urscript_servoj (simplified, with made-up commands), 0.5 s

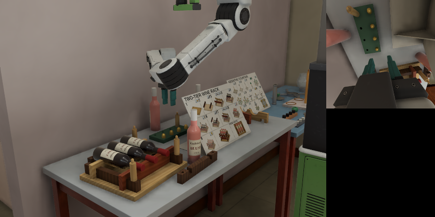R joints -84 59 102 123 -58 -98 48, 629 68 203, 0 0 -100, -100 -2 0, 38. Torso joints 601. Base. Camera -404 1245 619, 65 -71 -27, -74 -67 -3
servoj([-1.4634, 1.0219, 1.7794, 2.1510, -1.0052, -1.7082, 0.8445])
rq_move(151)
set_torso([0.601])
set_base([0.000, 0.000, 0.0000])

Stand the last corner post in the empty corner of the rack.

servoj([-1.0864, 0.8801, 1.7042, 1.9446, -0.8822, -1.7014, 0.7080])
